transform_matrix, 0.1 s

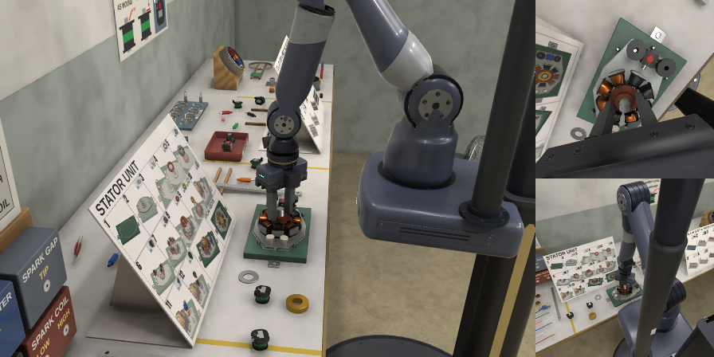R 345 59 863, 1 0 -100, -62 -79 -1, 37. Base. Camera 148 1086 1483, 19 -87 -46, -97 -22 2
matrix: 0.787 -0.616 0.008 0.345 -0.616 -0.787 0.003 0.059 0.004 -0.007 -1.000 0.863; gripper: 0.037
base: 0.000 0.000 0.000

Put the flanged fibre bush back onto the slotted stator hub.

matrix: 0.788 -0.616 0.008 0.345 -0.616 -0.788 0.003 0.060 0.005 -0.007 -1.000 0.863; gripper: 0.047
